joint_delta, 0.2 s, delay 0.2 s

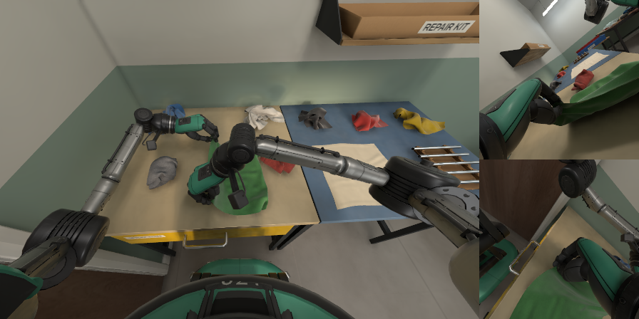R joints 62 26 -75 117 69 -71 -12, 312 81 877, 0 -8 -100, -10 99 -8, 0, tips 12 54 119, 21 54 125, 3 56 126, -13 48 122, -28 50 110. L joints 36 24 -17 76 97 -76 -74, 542 99 875, 8 -55 -83, -14 82 -55, 0, tips 11 -48 121, 17 -58 126, 4 -57 126, -12 -49 122, -28 -51 109. Torso joints 255. Base. Head 0 46. Camera 128 0 1300, 61 0 -79, 0 -100 0

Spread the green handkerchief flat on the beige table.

R504388456402450491527500t506515492i499484493m501491495r500500500l500500500 L494525523442522458435501t508479490i503520492m501510495r500500500l500500500 B500500500
